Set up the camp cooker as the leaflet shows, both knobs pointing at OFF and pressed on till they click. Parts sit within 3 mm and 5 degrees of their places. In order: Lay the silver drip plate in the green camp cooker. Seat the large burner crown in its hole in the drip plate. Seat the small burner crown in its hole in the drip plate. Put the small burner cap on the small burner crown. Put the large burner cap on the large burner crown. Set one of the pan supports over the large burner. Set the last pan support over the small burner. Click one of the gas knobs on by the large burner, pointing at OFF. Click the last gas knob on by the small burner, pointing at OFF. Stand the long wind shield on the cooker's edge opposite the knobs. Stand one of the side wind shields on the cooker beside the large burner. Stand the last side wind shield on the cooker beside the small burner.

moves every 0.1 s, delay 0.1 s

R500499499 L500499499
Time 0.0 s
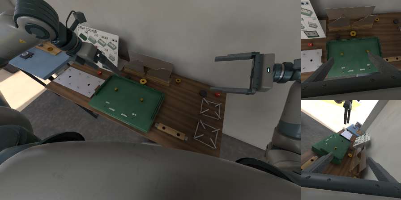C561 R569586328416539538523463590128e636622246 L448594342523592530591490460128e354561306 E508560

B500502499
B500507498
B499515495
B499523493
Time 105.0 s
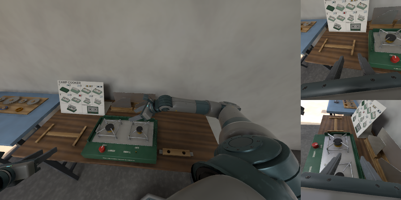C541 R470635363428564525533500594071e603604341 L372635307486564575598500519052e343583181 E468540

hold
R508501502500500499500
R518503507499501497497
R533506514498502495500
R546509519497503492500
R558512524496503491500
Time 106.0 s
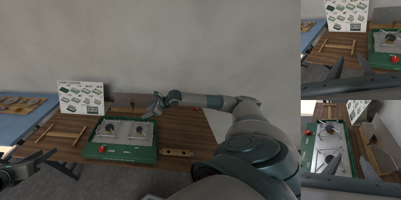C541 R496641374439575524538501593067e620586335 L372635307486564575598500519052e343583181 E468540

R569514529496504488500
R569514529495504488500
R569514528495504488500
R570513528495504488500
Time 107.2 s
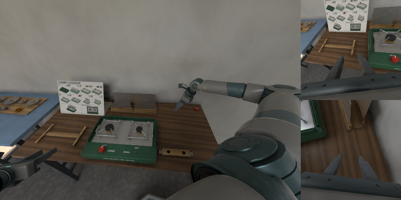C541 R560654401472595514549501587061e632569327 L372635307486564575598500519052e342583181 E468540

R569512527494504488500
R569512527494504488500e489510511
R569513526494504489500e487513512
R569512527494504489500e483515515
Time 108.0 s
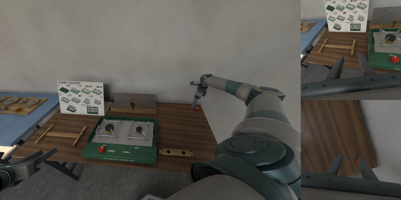C541 R605664419495600502556501583058e623578335 L372635307486564575598500519052e342583181 E468540

R524527508
R511521503
hold
hold
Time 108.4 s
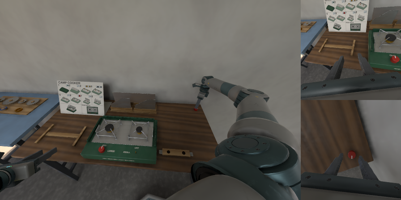C541 R611671421499600500557501582058e618583338 L372635306486565575598500519052e342583181 E468540

R500501499
hold
hold
hold
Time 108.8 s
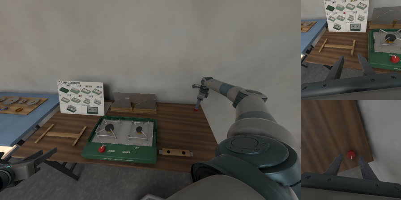C541 R611672421500600500557500582058e618583338 L372635307486565575598500519052e342583181 E468540

hold
R499498499
R498498499
hold
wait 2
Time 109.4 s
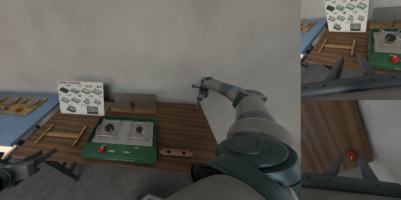C541 R611672421500600500557500582058e618583338 L372635307486564575598500519052e342583181 E468540

hold
R500508499500502500500
R501518500500504499500
R501525500500504499500
R501525500
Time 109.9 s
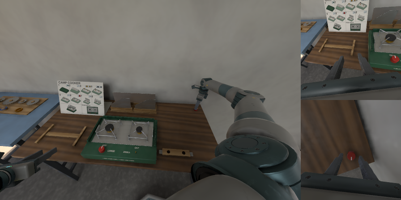C541 R611676421500600500559500581058e616585339 L372635307486564575598500519052e342583181 E468540

R500517499500502500500
R500509499
hold
R500500498500500500460
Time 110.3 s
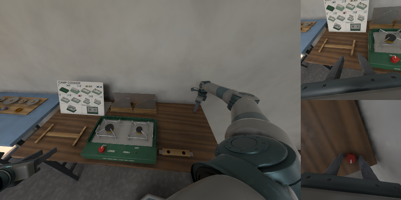C541 R611681421500600500561500580058e614588340 L372635307486564575598500519052e342583181 E468540

R500499498500500500460
R500499499500500500460
R500498499500500500467
hold
hold
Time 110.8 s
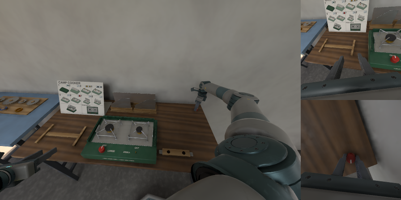C541 R611681421500600500560500580032e614588340 L372635307486564575598500519052e342583181 E468540

R499487499
R498476497500499500500
R489466490501495500500
R478464481500490500500
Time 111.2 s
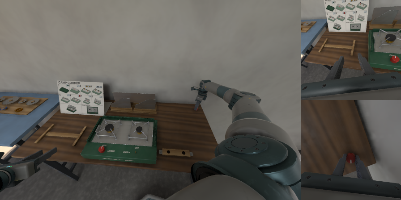C541 R610676421500600500559500580032e617585339 L372635306486565575598500519052e342583181 E468540

R464468469500485500500
R454474460500481500500
R448480455499478500500
R445482452499477501500
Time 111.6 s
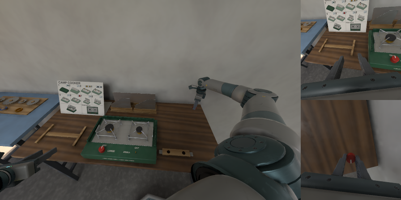C541 R598667411501600501544499590032e625577333 L372635307486564575598500519052e342583181 E468540

R444484451499476501500
R444483451499476501500
R443484451499476501500
R443483452499476500500
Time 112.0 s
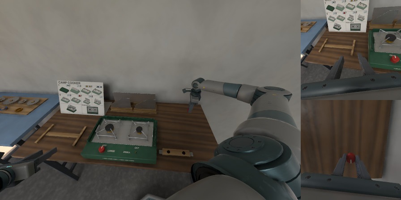C541 R581662397501600501520499598032e629573330 L372635307486564575598500519052e342583181 E468540

R443484452499476500500
R443483453499475500500
R443484453499476501500
R443483454499476501500
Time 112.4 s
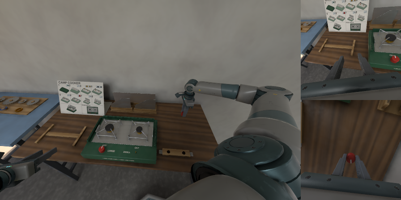C541 R563657383501600500494500600032e628573331 L372635307486564575598500519052e342583181 E468540

R443484454500476500500
R443483454500476500500
R443484455500476500500
R443483455499476500500e467523524
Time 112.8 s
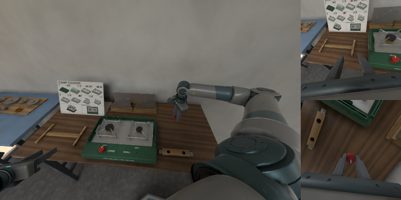C541 R545652369501600501469499595032e622579335 L372635307486564575598500519052e342583181 E468540

R443484455499476500500
R443483455500476500500
R443483456500476500500
R443484455500476500500
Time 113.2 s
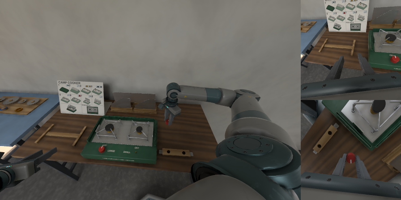C541 R527648356501600501445500584032e610587344 L372635307486565575598500519052e343583181 E468540

R442484455499476500500e438518532
R442485455499476500500e434505534
R444486456500476500500e431494534
R446488457500477500500e431487532
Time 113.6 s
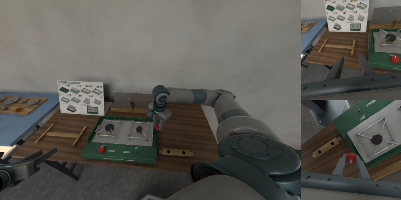C541 R506643341501600501423500564032e591590354 L372635307486564575598500519052e343583181 E468540

R453493461500480500500e436491525
R459499465499482500500e442492519
R461509463499482500500e443498514
R459517459499481501500e440507509
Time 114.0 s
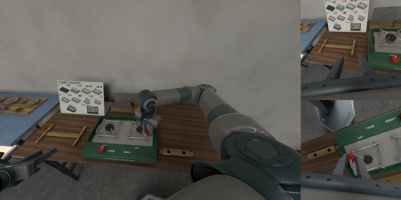C541 R494642331501600501413501550032e572588361 L372635307486564575598500519052e343583181 E468540

R457522455500480501500
R458525455500480501500
R467527463500484500500
R479527474500489500500
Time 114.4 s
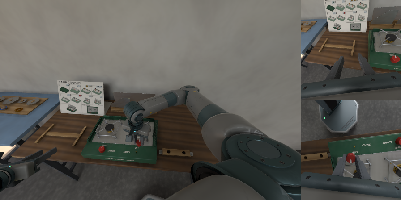C541 R481650318501600501405501530032e552594362 L372635307486564575598500519052e343583181 E468540

R490520486
hold
hold
hold
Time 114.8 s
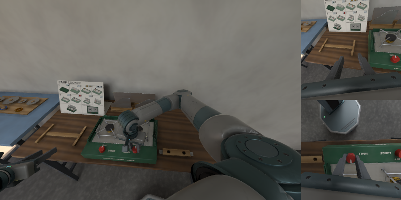C541 R479655315501600501403501526032e548597361 L372635306486564575598500519052e343583181 E468540

hold
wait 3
R503500500
hold
hold
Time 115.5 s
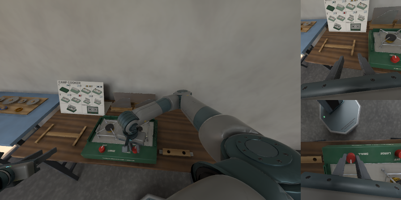C541 R479655315501600501403500526032e548598361 L372635307486564575598500519052e343583181 E468540

hold
hold
R502506500
R502512500499500500500
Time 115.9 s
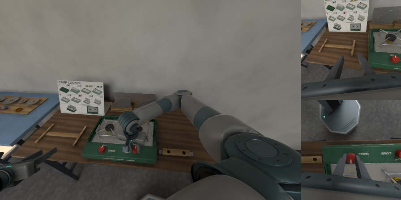C541 R479655315501600501403500526032e549598361 L372635307486564575598500519052e343583181 E468540

R502515500
R502514500
R501513500500500501500
R501512500
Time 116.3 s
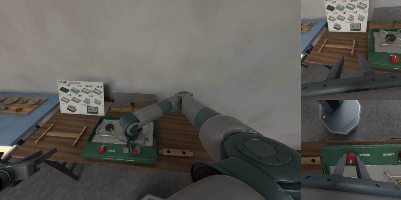C541 R479660315501600500403501526032e550600360 L372635306486564575598500519052e343583181 E468540

hold
R501504500
hold
hold
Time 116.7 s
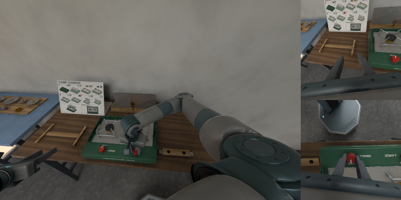C541 R479662315500600500403500526032e551601359 L372635307486564575598500519052e343583181 E468540

hold
R502504500
R502507500
R502511500
R502514500
R502515500
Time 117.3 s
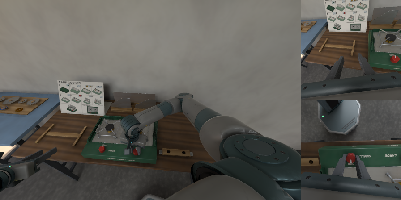C541 R479663315500600500403500526032e551602360 L372635307486564575598500519052e343583182 E468540

hold
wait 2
R502509501
R502505501
R502501501
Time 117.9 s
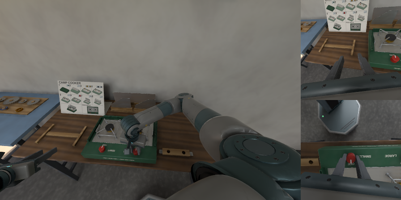C541 R479663315500600500403500526032e551602360 L372635307486564575598500519052e343583182 E468540

R502498501
R502497500
hold
hold
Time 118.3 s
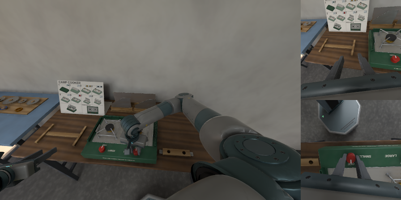C541 R479663315500600500403500526032e551602359 L372635307486564575598500519052e343583181 E468540

hold
hold
R502497501500500500520
hold
hold
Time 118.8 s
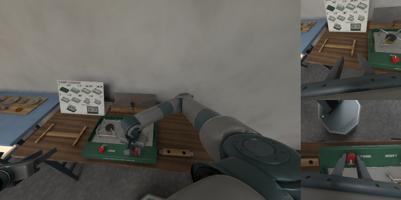C541 R479662315500600500403500526052e551602359 L372635306486564575598500519052e343583181 E468540

hold
R501498499
R501488499
R501476500
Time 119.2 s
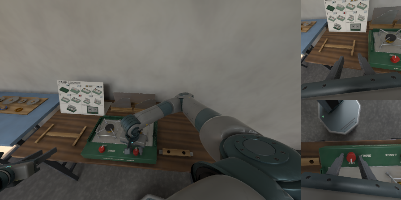C541 R479661315500600500403500526052e551601359 L372635306486564575598500519052e343583181 E468540

R500461504499501500500
R500452510498503501494
R500450523495508502500
R500453536492513504497
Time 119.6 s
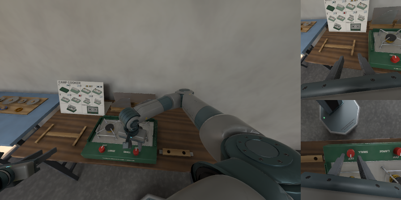C541 R479649318499600498404500529046e551594362 L372635307486564575598500519052e343583181 E468540

R499463548490517505500
R499473556489519507497
R498483560489520508500
R498489561489520509497
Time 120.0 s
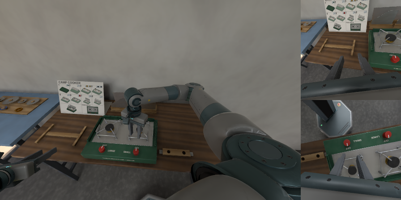C541 R478639334492599488411498546041e565587363 L372635306486564575598500519052e343583181 E468540

R497492562489521509500
R497493562490521509500
R496493563490521509500
R497494563490521509495
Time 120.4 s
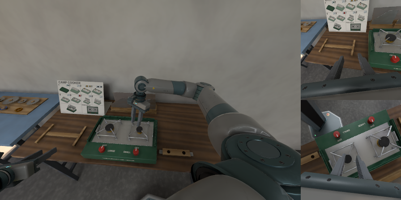C541 R477637353479596479424497565038e575586361 L372635306486564575598500519052e343583181 E468540

R496494564490521510500
R496493565491522511500
R496493565492522511500e509500497
R496493566493522512496
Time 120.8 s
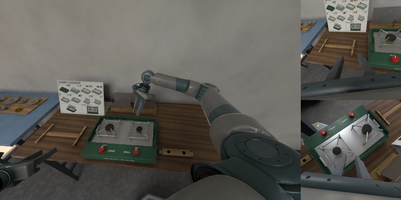C541 R475635373464590475441498581033e579587360 L372635306486564575598500519052e343583181 E468540

R496493566494521512500
R496493566495521513500
R496493567496521513500
R496493567496522513500
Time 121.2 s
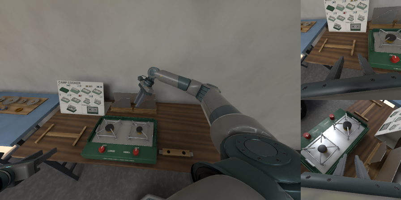C541 R474633394447582480461498592029e580587359 L372635306486564575598500519052e343583181 E468540

R496493567497522513500
R496492567497522514497
R496492567497521514500
R495492567497521514500
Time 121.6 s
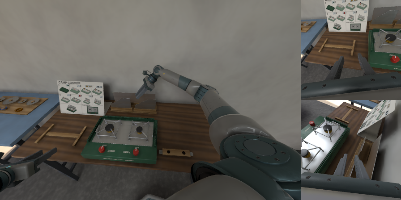C541 R473631415432573490484498599026e577589359 L372635306486564575598500519052e343583181 E468540

R495495566498521513500
R493499562498520512500
R491508546499515509500
R489516527499509506500
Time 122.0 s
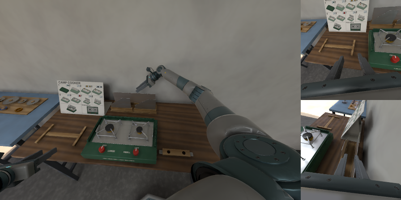C541 R472631435423563503504500600026e570592360 L372635306486564575598500519052e343583180 E468540

R490515511500505503500
hold
hold
hold
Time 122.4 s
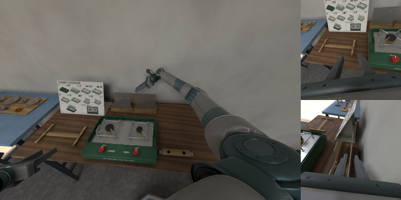C541 R469635438421561506508501600026e567594360 L372635306486564575598500519052e343583180 E468540

R500500499
hold
R500501499
R495508499
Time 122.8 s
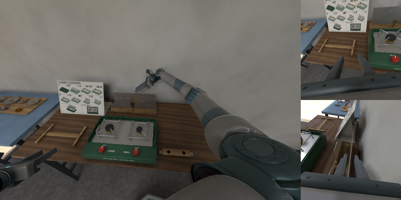C541 R469635438421561506508500600026e566594360 L372635306486564575598500519052e343583180 E468540

R490518500
R485527500
R483531500
R484530500
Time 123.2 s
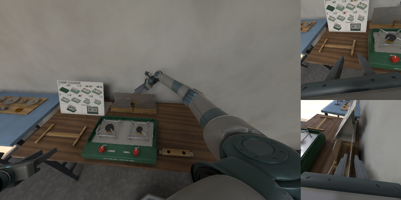C541 R465642438421561506508501600026e561597360 L372635306486564575598500519052e343583181 E468540

R486527500
R491518499
R496510499
hold
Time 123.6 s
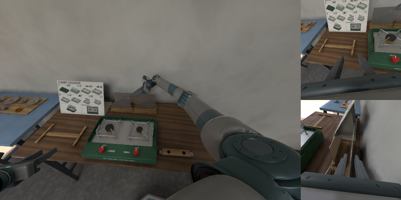C541 R461649438421561506508500600026e556599359 L372635306486564575598500519052e343583180 E468540

R500501499501500499474
hold
hold
hold
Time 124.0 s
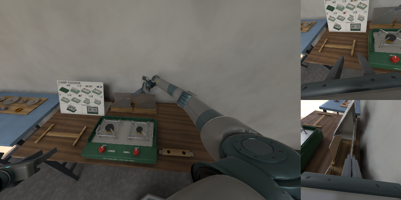C541 R461650438421562507509500600002e556599359 L372635306486564575598500519052e343583180 E468540

R501498499500500500500
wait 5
R501497498
hold
hold
hold
R500486498
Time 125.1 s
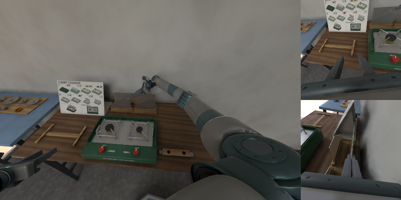C541 R461650438422562507509500600002e556599359 L372635306486564575598500519052e343583180 E468540

R500474498
R500461498
R501452497
R501443492
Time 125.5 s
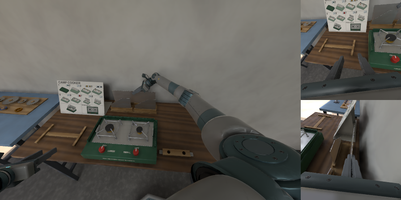C541 R461641438422562507509500600002e559596360 L372635306486564575598500519052e343583180 E468540

R500436485
R499432477
R499431471
R498433465
